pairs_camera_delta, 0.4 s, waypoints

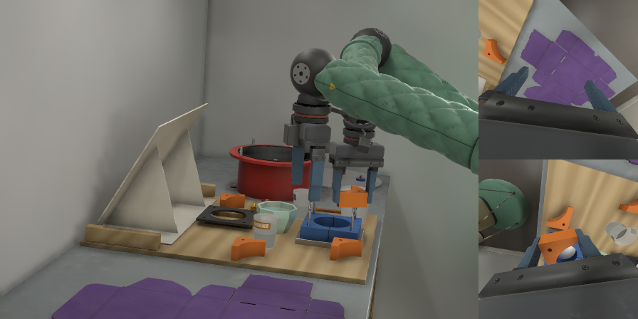R 250 83 1759, -7 98 21, -97 -2 -23, 65. L 122 48 1467, -6 98 21, 19 22 -96, 110. Base. Camera 576, 7 -98 -21

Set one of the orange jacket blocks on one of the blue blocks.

R: position x=-2 y=-23 z=+47 rotation rx=-1.4 ry=+21.8 rz=+4.2 grip=-10 | L: position x=+0 y=+0 z=+1 rotation rx=-0.1 ry=+0.0 rz=+0.0
